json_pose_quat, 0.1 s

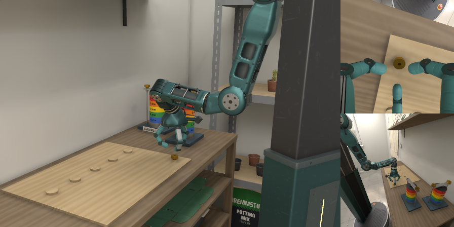R 389 113 49, 0 0 -100, -29 96 0, 44, tips 0 -30 136, 27 15 136, -26 15 136. Base. Camera -692 769 509, 83 -49 -25, -50 -86 2
{"arm": {"position": [0.389, 0.113, 0.049], "rotation": [0.000, -0.149, 0.989, -0.001], "gripper": 0.044, "thumb": [0.000, -0.030, 0.136], "index": [0.027, 0.015, 0.136], "middle": [-0.026, 0.015, 0.136]}, "base": [0.000, 0.000, 0.000]}

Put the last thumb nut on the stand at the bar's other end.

{"arm": {"position": [0.382, 0.113, 0.038], "rotation": [-0.001, -0.149, 0.989, 0.000], "thumb": [0.000, -0.029, 0.136], "index": [0.027, 0.015, 0.137]}}
